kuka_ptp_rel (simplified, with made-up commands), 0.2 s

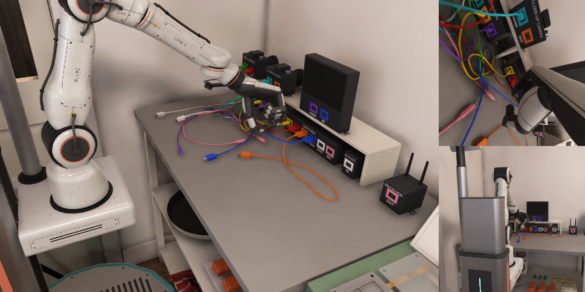R joints -8 10 117 -76 29 40, 667 -22 920, 11 -48 -87, 99 15 4, 13, tips 25 42 154, 24 92 157, 9 61 105, -14 57 94, -31 55 85. Torso joints 436. Base. Camera 55 -946 1504, 36 78 -51, 91 -42 -1

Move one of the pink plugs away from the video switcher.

PTP_REL {A1 -0.71, A2 1.91, A3 0.66, A4 -3.25, A5 -0.94, A6 3.43}
GRIP(13.5)
